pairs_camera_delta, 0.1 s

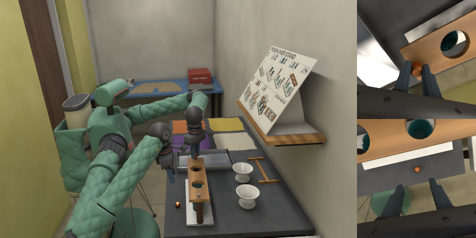R -26 244 1103, 23 90 37, 0 38 -92, 47. L 82 177 1258, 5 93 37, -66 31 -68, 21. Base. Camera 1626, -6 -93 -38

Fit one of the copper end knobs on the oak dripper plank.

L: position x=+0 y=+2 z=+1 rotation rx=+0.1 ry=+0.0 rz=+0.1 grip=-20 | base forward=+0 left=+0 turn_left=+0.0
